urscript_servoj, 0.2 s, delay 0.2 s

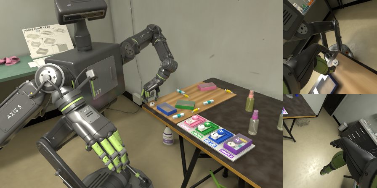R joints 46 75 -12 131 77 -98 43, 379 -327 249, 0 0 -100, 100 0 0, 96, tips 15 -12 123, 21 106 124, 4 106 125, -13 107 122, -28 104 102. L joints 29 99 -55 140 113 -76 -108, 138 299 46, -1 0 -100, 80 60 -1, 36, tips 15 -21 124, 23 -72 126, 6 -73 125, -10 -40 66, -21 -39 59. Torso joints 300. Base. Camera 709 -628 620, -51 74 -44, 84 53 -8
servoj([0.8109, 1.3066, -0.2048, 2.2786, 1.3512, -1.7144, 0.7418]) # right
rq_move(0) # right
set_thumb([0.015, -0.012, 0.123]) # right
set_index([0.021, 0.106, 0.124]) # right
set_middle([0.004, 0.106, 0.125]) # right
set_ring([-0.013, 0.107, 0.122]) # right
set_little([-0.028, 0.104, 0.102]) # right
servoj([0.4976, 1.7210, -0.9536, 2.4464, 1.9717, -1.3234, -1.8817]) # left
rq_move(159) # left
set_thumb([0.015, -0.021, 0.124]) # left
set_index([0.023, -0.072, 0.126]) # left
set_middle([0.006, -0.073, 0.125]) # left
set_ring([-0.010, -0.040, 0.066]) # left
set_little([-0.021, -0.039, 0.059]) # left
set_torso([0.300])
set_base([0.000, 0.000, 0.0000])

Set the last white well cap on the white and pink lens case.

servoj([0.4586, 1.6815, -0.9894, 2.4257, 1.8915, -1.2811, -1.8784]) # left
set_index([0.023, -0.073, 0.126]) # left
set_little([-0.021, -0.040, 0.059]) # left
